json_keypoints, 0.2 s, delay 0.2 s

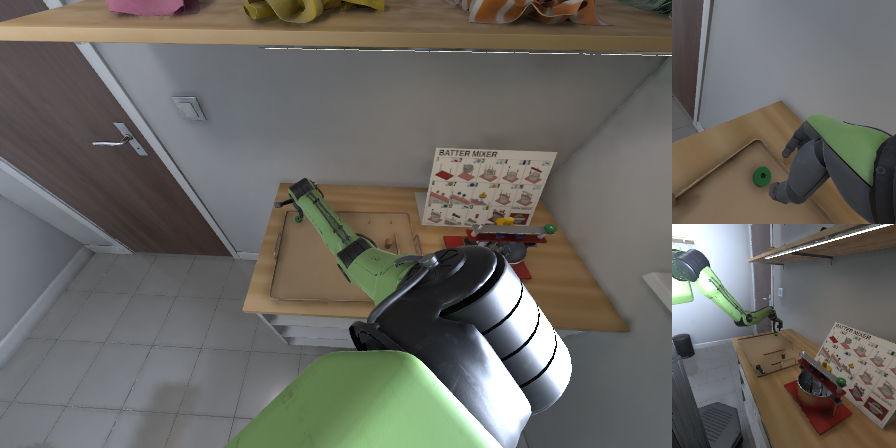R 643 -322 62, 0 0 -100, 91 -42 0, 26, tips 15 19 124, 15 75 125, 6 44 74, -10 40 66. Base. Head -41 53. Camera 107 -48 737, 46 -40 -80, -65 -76 0
{"arm": {"points": [643.5, -321.9, 181.6, 622.6, -312.0, 61.6, 664.2, -331.2, 61.5], "thumb": [14.8, 18.7, 124.4], "index": [15.2, 75.3, 125.4], "middle": [5.8, 43.8, 73.9], "ring": [-9.9, 40.4, 65.7]}, "base": [0.0, 0.0, 0.000], "head": [-0.713, 0.919]}

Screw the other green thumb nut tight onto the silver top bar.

{"arm": {"points": [642.1, -323.9, 181.5, 621.4, -313.8, 61.5, 662.8, -333.0, 61.4], "thumb": [14.9, 18.5, 124.4], "index": [15.2, 75.3, 125.3], "middle": [5.8, 44.1, 73.6], "ring": [-9.9, 40.8, 65.4]}, "base": [0.0, 0.0, 0.011], "head": [-0.711, 0.919]}
